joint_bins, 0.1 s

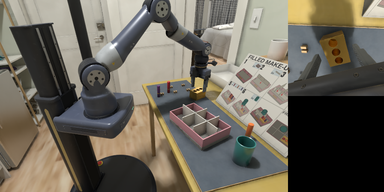R joints -39 59 62 0 59 -6, 500 362 854, 0 0 -100, 71 -70 0, 78. Torso joints 509. Base. Camera 426 -532 1278, -25 84 -48, 97 25 -7

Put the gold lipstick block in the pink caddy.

129 130 126 130 129 126 182 128 128 128 128
